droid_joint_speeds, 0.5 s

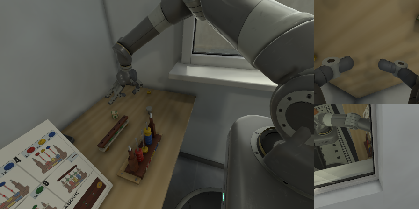R joints 53 65 42 74 -68 58 -69, 690 -346 70, 15 -9 -98, 59 81 1, 42, tips 0 -35 160, 30 121 161, 0 31 160, -30 121 160. Torso joints 721. Base. Camera 216 230 511, 36 -72 -59, -91 -42 -5

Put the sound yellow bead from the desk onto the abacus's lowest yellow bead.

[0.12, 0.11, -0.13, -0.32, 0.04, 0.08, 0.28, 0.73, 0.000, 0.004, -0.009, 0.000, 0.002, -0.002, 0.000, 0.002, 0.002, 0.000, 0.002, 0.000, 0.000, 0.000, 0.000, 0.000]
